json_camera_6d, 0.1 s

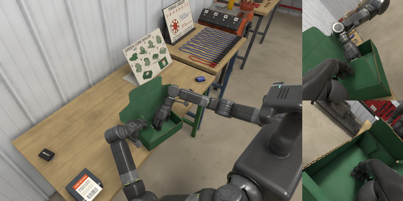R 73 146 1236, -2 70 72, -61 56 -56, 65, tips 16 6 124, 21 86 125, 4 85 125, -12 86 122, -28 88 110. L -55 176 1053, 14 54 83, -53 75 -40, 74, tips 15 -2 125, 21 -91 125, 4 -92 125, -13 -92 121, -27 -90 109. Base. Camera 1796, 0 -71 -71
{"right": {"position": [0.073, 0.146, 1.236], "rotation": [0.794, 0.445, -0.414, -0.608, 0.561, -0.562], "gripper": 0.065, "thumb": [0.016, 0.006, 0.124], "index": [0.021, 0.086, 0.125], "middle": [0.004, 0.085, 0.125], "ring": [-0.012, 0.086, 0.122], "little": [-0.028, 0.088, 0.110]}, "left": {"position": [-0.055, 0.176, 1.053], "rotation": [0.837, 0.386, -0.388, -0.529, 0.751, -0.396], "gripper": 0.074, "thumb": [0.015, -0.002, 0.125], "index": [0.021, -0.091, 0.125], "middle": [0.004, -0.092, 0.125], "ring": [-0.013, -0.092, 0.121], "little": [-0.027, -0.090, 0.109]}, "base": [0.000, 0.000, 0.000]}

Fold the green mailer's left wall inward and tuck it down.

{"right": {"position": [0.075, 0.156, 1.247], "rotation": [0.800, 0.433, -0.415, -0.600, 0.566, -0.566], "gripper": 0.049, "thumb": [0.009, 0.017, 0.124], "index": [0.021, 0.086, 0.125], "middle": [0.005, 0.086, 0.126], "ring": [-0.012, 0.086, 0.122], "little": [-0.027, 0.088, 0.110]}, "left": {"position": [-0.043, 0.169, 1.085], "rotation": [0.712, 0.496, -0.497, -0.682, 0.658, -0.320], "gripper": 0.069, "thumb": [0.015, -0.008, 0.125], "index": [0.021, -0.087, 0.125], "middle": [0.004, -0.089, 0.125], "ring": [-0.013, -0.087, 0.121], "little": [-0.028, -0.090, 0.109]}, "base": [0.000, 0.000, 0.000]}
